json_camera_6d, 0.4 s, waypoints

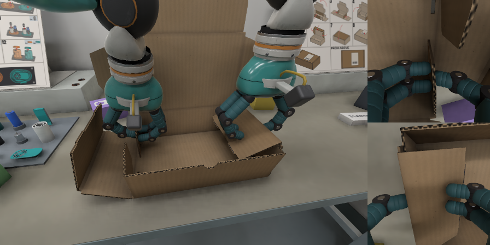R 131 22 313, 0 81 58, -99 10 -13, 41, tips 0 -31 130, 12 27 130, -12 27 130. L -95 30 337, -14 69 71, -98 1 -20, 0, tips 0 12 129, 12 -5 131, -12 -3 129. Base. Head 0 33. Camera 252, 0 -84 -55
{"right": {"position": [0.131, 0.022, 0.313], "rotation": [0.163, 0.575, -0.802, -0.987, 0.097, -0.131], "gripper": 0.041, "thumb": [0.000, -0.031, 0.130], "index": [0.012, 0.027, 0.130], "middle": [-0.012, 0.027, 0.130]}, "left": {"position": [-0.095, 0.030, 0.337], "rotation": [0.151, 0.724, -0.673, -0.979, 0.015, -0.203], "gripper": 0.000, "thumb": [0.000, 0.012, 0.129], "index": [0.012, -0.005, 0.131], "middle": [-0.012, -0.003, 0.129]}, "base": [0.000, 0.000, 0.000], "head": [0.000, 0.579]}

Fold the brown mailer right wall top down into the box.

{"right": {"position": [0.126, 0.023, 0.313], "rotation": [0.163, 0.575, -0.801, -0.987, 0.093, -0.134], "gripper": 0.042, "thumb": [0.000, -0.032, 0.129], "index": [0.012, 0.027, 0.131], "middle": [-0.012, 0.028, 0.130]}, "left": {"position": [-0.094, 0.032, 0.338], "rotation": [0.145, 0.721, -0.677, -0.979, 0.007, -0.202], "gripper": 0.000, "thumb": [0.000, -0.005, 0.118], "index": [0.012, 0.010, 0.119], "middle": [-0.012, 0.010, 0.119]}, "base": [0.000, 0.000, 0.000], "head": [0.000, 0.578]}
